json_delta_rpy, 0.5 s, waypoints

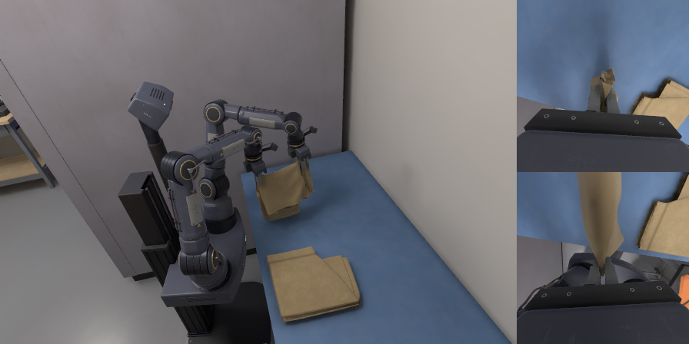R 275 121 290, 0 0 -100, 42 -91 0, 7. L 467 211 283, 13 6 -99, 42 -91 0, 8. Base. Camera 396 -852 1049, -10 81 -58, 99 1 -14

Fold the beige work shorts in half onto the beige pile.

{"right": {"position": {"x": -0.5, "y": -1.0, "z": 0.5}, "rotation": {"roll": 0.0, "pitch": 0.0, "yaw": -0.1}, "grip": 0.05}, "left": {"position": {"x": -0.2, "y": -0.9, "z": 0.7}, "rotation": {"roll": 0.0, "pitch": 0.0, "yaw": -0.1}, "grip": 0.04}, "base": {"forward": -0.8, "left": -9.7, "turn_left": -1.3}}
